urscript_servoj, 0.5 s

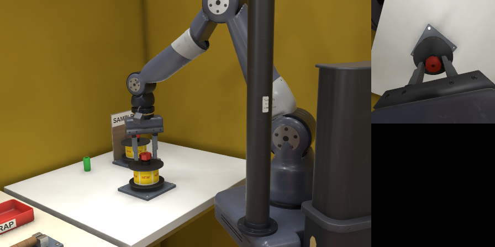R joints -46 33 90 0 56 -130, 363 318 112, 0 0 -100, 6 100 0, 46. Torso joints 522. Camera -779 531 491, 93 -28 -24, -30 -96 -3
servoj([-0.8073, 0.5820, 1.5772, 0.0027, 0.9831, -2.2760])
rq_move(147)
set_torso([0.522])

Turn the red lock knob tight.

servoj([-0.8086, 0.5835, 1.5749, 0.0013, 0.9855, -2.6619])
rq_move(189)
